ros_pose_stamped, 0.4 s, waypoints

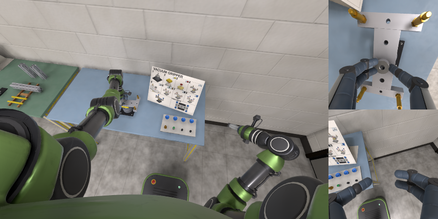R 443 -330 332, 59 -13 -80, -20 -98 1, 44, tips 0 -31 129, 12 30 131, -12 30 131. L 625 420 132, 15 0 -99, -99 -5 -15, 21, tips 0 19 144, 12 -19 146, -12 -19 146. Base. Camera 100 12 969, 51 9 -85, 18 -98 0
right_pose: {position: {x: 0.4427, y: -0.3300, z: 0.3316}, orientation: {x: 0.943, y: -0.096, z: 0.318, w: 0.036}}
right_gripper: {position: 0.0438}
right_thumb: {thumb_x: 0.0000, thumb_y: -0.0309, thumb_z: 0.1293}
right_index: {index_x: 0.0115, index_y: 0.0299, index_z: 0.1308}
right_middle: {middle_x: -0.0115, middle_y: 0.0301, middle_z: 0.1310}
left_pose: {position: {x: 0.6251, y: 0.4197, z: 0.1322}, orientation: {x: -0.723, y: 0.687, z: -0.054, w: 0.052}}
left_gripper: {position: 0.0212}
left_thumb: {thumb_x: 0.0000, thumb_y: 0.0191, thumb_z: 0.1443}
left_index: {index_x: 0.0115, index_y: -0.0191, index_z: 0.1457}
left_middle: {middle_x: -0.0115, middle_y: -0.0192, middle_z: 0.1459}
base: {forward: 0.0000, left: 0.0000, turn_left: 0.000}

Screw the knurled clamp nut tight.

right_pose: {position: {x: 0.4429, y: -0.3296, z: 0.3316}, orientation: {x: 0.943, y: -0.096, z: 0.318, w: 0.036}}
right_gripper: {position: 0.0437}
right_thumb: {thumb_x: 0.0000, thumb_y: -0.0307, thumb_z: 0.1292}
right_index: {index_x: 0.0115, index_y: 0.0300, index_z: 0.1308}
right_middle: {middle_x: -0.0115, middle_y: 0.0302, middle_z: 0.1310}
left_pose: {position: {x: 0.6274, y: 0.4227, z: 0.1331}, orientation: {x: -0.256, y: 0.964, z: -0.068, w: 0.021}}
left_gripper: {position: 0.0068}
left_thumb: {thumb_x: 0.0000, thumb_y: -0.0082, thumb_z: 0.1306}
left_index: {index_x: 0.0115, index_y: 0.0008, index_z: 0.1375}
left_middle: {middle_x: -0.0115, middle_y: 0.0027, middle_z: 0.1368}
